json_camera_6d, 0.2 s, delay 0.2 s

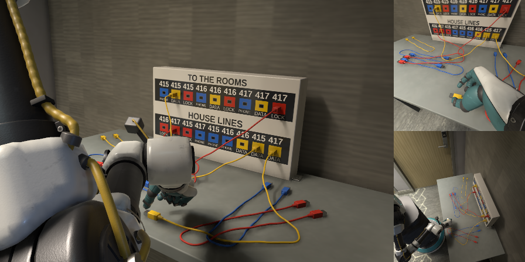R -89 147 687, -50 68 53, 57 -20 80, 15, tips 15 25 124, 15 68 125, 6 43 74, -10 40 66, -21 39 60. Base. Camera 1219, 3 -97 -26
{"arm": {"position": [-0.089, 0.147, 0.687], "rotation": [-0.649, -0.704, 0.287, 0.569, -0.201, 0.797], "gripper": 0.015, "thumb": [0.015, 0.025, 0.124], "index": [0.015, 0.068, 0.125], "middle": [0.006, 0.043, 0.074], "ring": [-0.010, 0.040, 0.066], "little": [-0.021, 0.039, 0.060]}, "base": [0.000, 0.000, 0.000]}

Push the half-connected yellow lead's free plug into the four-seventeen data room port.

{"arm": {"position": [-0.089, 0.149, 0.688], "rotation": [-0.649, -0.705, 0.287, 0.570, -0.200, 0.797], "gripper": 0.016, "thumb": [0.015, 0.025, 0.124], "index": [0.015, 0.068, 0.125], "middle": [0.006, 0.043, 0.074], "ring": [-0.010, 0.040, 0.066], "little": [-0.021, 0.039, 0.060]}, "base": [0.000, 0.000, 0.000]}
